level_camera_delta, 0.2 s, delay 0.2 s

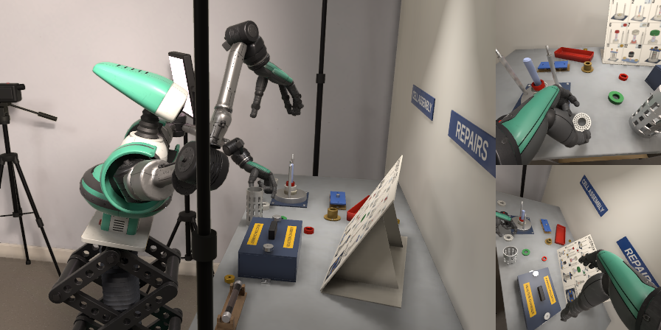R 68 206 1222, 0 100 -1, 86 0 51, 96, tips 15 -12 123, 21 106 124, 4 106 125, -13 107 122, -28 104 102. L 64 580 1621, 5 82 -57, -100 0 -9, 36, tips 15 -12 124, 15 -81 125, 6 -44 74, -10 -40 66, -22 -39 59. Base. Camera 629, 0 28 96, 100 -1 0

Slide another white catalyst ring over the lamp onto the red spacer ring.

R500500500 L500508498500500500501i500500500m500500500l500500500 B500500500
